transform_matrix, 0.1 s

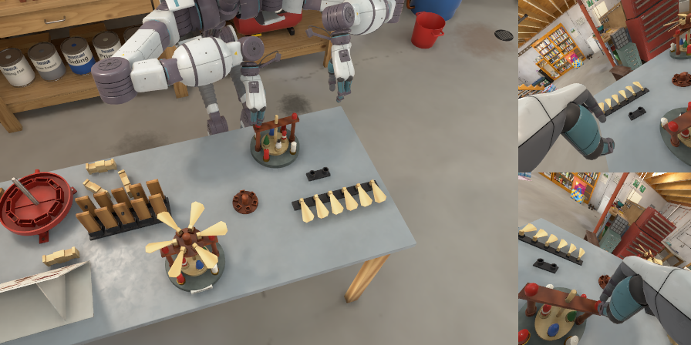R 601 -84 200, 4 -1 -100, 93 -37 4, 0, tips 21 46 152, 25 67 154, 9 54 87. L 658 197 273, 5 -2 -100, -99 13 -5, 22, tips 21 -28 153, 22 -87 155, 9 -54 93. Base. Camera 1475 -479 1299, -50 23 -83, 42 91 0
right matrix: 0.365 0.930 0.036 0.601 0.931 -0.365 -0.013 -0.084 0.001 0.038 -0.999 0.200; gripper: 0.000; thumb: 0.021 0.046 0.152; index: 0.025 0.067 0.154; middle: 0.009 0.054 0.087
left matrix: -0.128 -0.991 0.048 0.658 -0.992 0.127 -0.021 0.197 0.015 -0.050 -0.999 0.273; gripper: 0.022; thumb: 0.021 -0.028 0.153; index: 0.022 -0.087 0.155; middle: 0.009 -0.054 0.093
base: 0.000 0.000 0.000

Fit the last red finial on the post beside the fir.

right matrix: 0.365 0.930 0.035 0.601 0.931 -0.365 -0.014 -0.084 0.000 0.037 -0.999 0.196; thumb: 0.022 0.049 0.152; index: 0.025 0.064 0.154
left index: 0.022 -0.088 0.154; middle: 0.009 -0.054 0.092
